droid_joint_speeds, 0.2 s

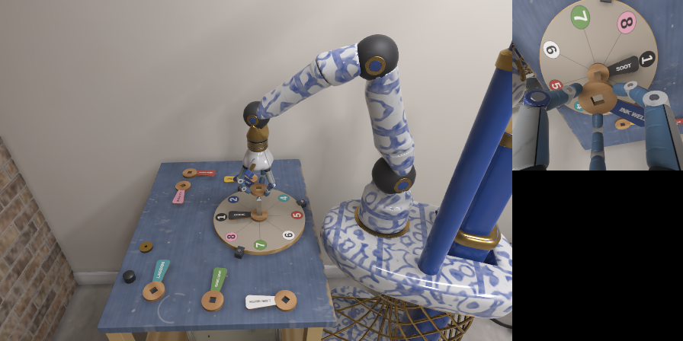R joints -27 13 -23 116 7 52 28, 439 42 140, -1 0 -100, 89 -46 -1, 51, tips 0 -33 146, 29 17 146, -30 17 146. Torso joints 523. Base. Camera 173 814 784, 27 -77 -58, -95 -32 -2

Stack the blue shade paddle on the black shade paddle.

[0.02, 0.08, 0.02, 0.05, 0.04, -0.12, -0.04, 0.75, 0.000, 0.000, 0.000, 0.000, 0.000, 0.000, 0.000, 0.000, 0.000, 0.000, 0.000, 0.000, 0.00]
